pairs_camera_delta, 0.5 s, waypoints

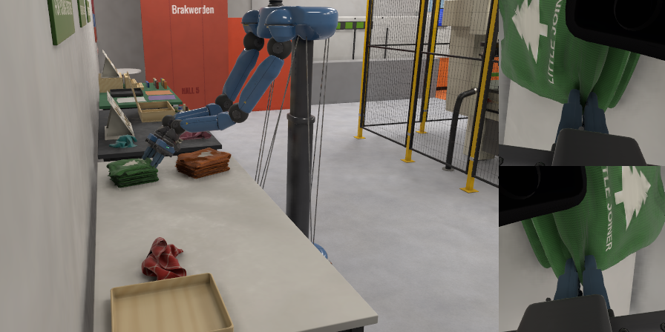R -539 -41 2427, -54 84 -5, -68 -47 -56, 9. L -473 -8 2323, -53 84 -4, 68 46 57, 7. Base. Camera 800, 0 -95 -31

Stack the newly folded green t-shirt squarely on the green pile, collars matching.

R: position x=+3 y=+4 z=+4 rotation rx=-0.3 ry=-0.2 rz=+0.5 grip=-1 | L: position x=+3 y=+5 z=+3 rotation rx=-0.6 ry=-0.1 rz=+0.4 grip=-2 | base forward=+0 left=+0 turn_left=+0.0
